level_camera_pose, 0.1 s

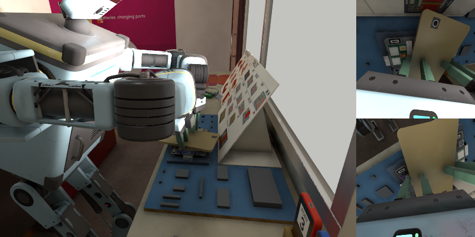R 2 391 691, 9 97 21, 39 -23 89, 25. L 44 391 786, -9 97 -21, -38 -23 -89, 25. Base. Camera 460, -2 40 92, 100 4 0
R500598423509597521539477589025 L511598446491597479462477411025 B500500500

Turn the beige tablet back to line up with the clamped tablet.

R503597423505597524519476595024 L508597447495597477481476405024
